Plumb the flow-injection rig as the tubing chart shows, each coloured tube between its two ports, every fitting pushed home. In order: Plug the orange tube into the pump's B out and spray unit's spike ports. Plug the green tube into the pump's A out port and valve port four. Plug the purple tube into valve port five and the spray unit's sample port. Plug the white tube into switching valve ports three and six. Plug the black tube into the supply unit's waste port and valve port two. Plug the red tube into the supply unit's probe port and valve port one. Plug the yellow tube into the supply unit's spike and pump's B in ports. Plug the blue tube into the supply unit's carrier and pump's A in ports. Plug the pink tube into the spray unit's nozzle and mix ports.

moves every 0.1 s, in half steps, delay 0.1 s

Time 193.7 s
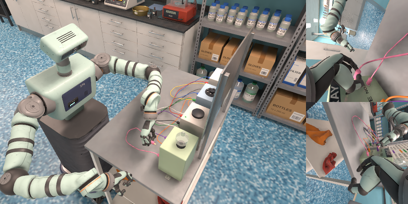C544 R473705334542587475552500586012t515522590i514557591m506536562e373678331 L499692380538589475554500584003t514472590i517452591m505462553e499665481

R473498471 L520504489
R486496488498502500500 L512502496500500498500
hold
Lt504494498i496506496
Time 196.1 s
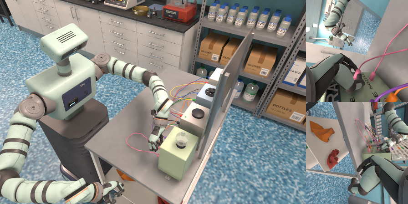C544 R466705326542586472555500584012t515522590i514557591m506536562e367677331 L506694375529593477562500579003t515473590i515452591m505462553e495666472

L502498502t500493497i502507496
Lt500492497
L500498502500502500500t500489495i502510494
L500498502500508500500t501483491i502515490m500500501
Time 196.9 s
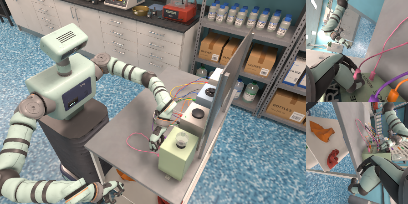C544 R466705326542586472555500584012t515522590i514557591m506536562e367677331 L507694375525593472573501569001t516471589i516452591m505462553e494667469

L512498498500512500500
L510498498500510500500
L510498498500506500500
L512498494500496500500
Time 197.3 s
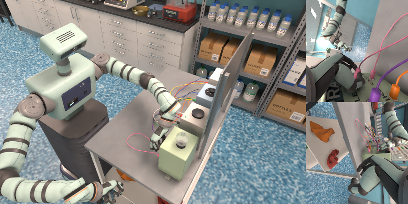C544 R466705326542586472555500584012t515522590i514557591m506536562e367677331 L508694374523593470578501563001t518471589i516452591m505462552e492667466

L510498492500486500500
hold
L506498500
L506498500500498500500
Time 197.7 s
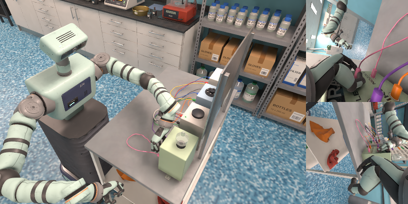C544 R466705326542586472554500584012t515522590i514557591m506536562e367677331 L508694373525593472574501567001t519470589i516452591m505462552e492667466

hold
hold
L502498502
L500498502t499484491i503515490
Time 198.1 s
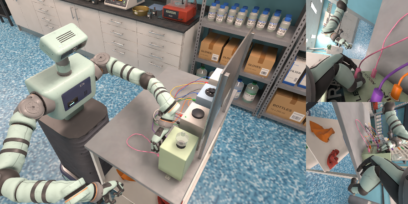C544 R466705326542586472555500584012t515522590i514557591m506536562e367677331 L508694373525593472574501568001t519470590i516452591m505462552e492667466

L500498502500502500500t500494497i501506497
Lt500501500i500500501
Li500499500
Lt500502500i500499500
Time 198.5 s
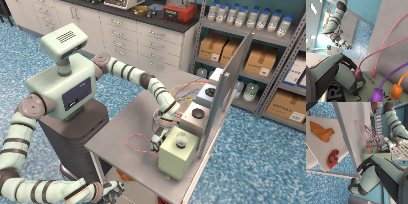C544 R466705326542586472554500584012t515522590i514557591m506536562e367677331 L508694373525592471574500567003t519472590i516451592m505462552e493667467

Lt500502500i500498499
Lt499504500i500496499
Lt499504500
Li500497500
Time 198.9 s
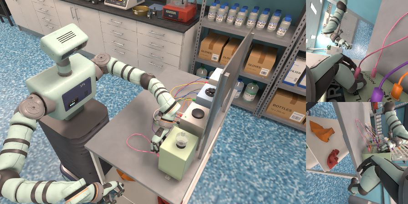C544 R466705326542586473554500584012t515522590i514557591m506536562e367677331 L509694373525593472574500567007t519475590i516448591m505462552e493667466

Lt498500501i499498501m500501504
R498494504 L498494506t497501501i499497501m500501505
R494486508 L492482510t497501501
R486474512 L483470517t496502500i499498500m500500505
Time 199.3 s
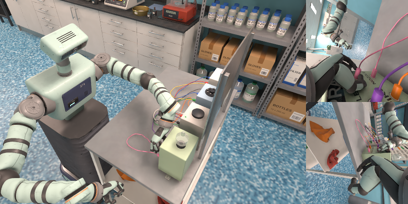C544 R466704326542586472555500584012t515522590i514557591m506536562e366677330 L508692374525593472574500567011t516477591i515444591m505463557e493666467

R477460523 L473464535t498502500m500500505
R469452537 L466464555t499501500i500499500e524488555
R462446551 L460468577
R458442559 L455474593m500500501
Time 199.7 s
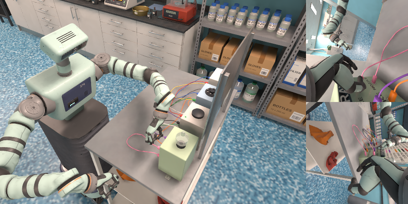C544 R459695333542586472555500584012t515522590i514557591m506536562e359670330 L501685385526592471574500567013t514478591i514443592m505463561e498664480

R456442563 L455474597
R456444563 L457476595
R460448559 L459478589
R464454551 L461478581
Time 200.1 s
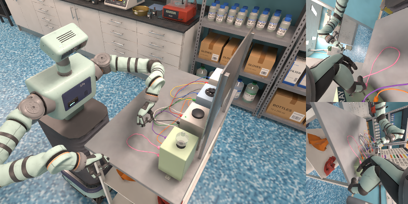C544 R451684345542586472555501584012t515522590i514557591m506536562e352663330 L492681403526592471574500567013t514478591i515443592m505463562e502663496

R475466537 L470482561
R483476523 L481488539
R492486512 L491494520
hold
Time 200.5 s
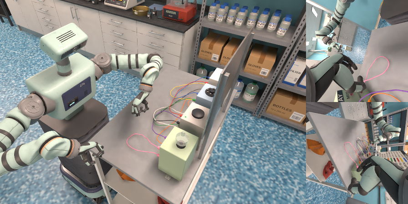C544 R446678352542586472555500584012t515522590i514557591m506536562e348657331 L487678414526592471574500567013t514478591i515443592m505463562e502660509

R498498502
hold
hold
L498496504
L498496504
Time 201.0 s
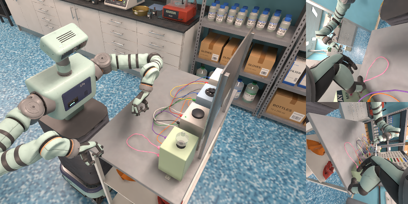C544 R446678352542586472555500584012t515522590i514557591m506536562e347657331 L487678414525593472574500567013t514478591i515443592m505463562e502660509

hold
hold
hold
hold
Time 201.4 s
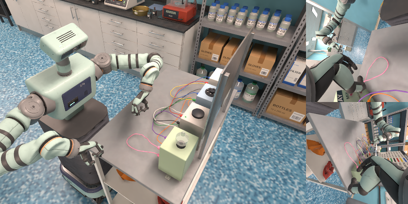C544 R446678352542586472554500584012t515522590i514557591m506536562e347657331 L487678414525593472574500567013t514478591i515443592m505463562e502660509

hold
hold
hold
hold
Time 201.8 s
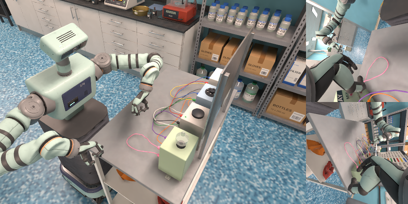C544 R446678352542586472554500584012t515522590i514557591m506536562e347657331 L487678414525593472574500567013t514478591i515443592m505463562e502660509

done
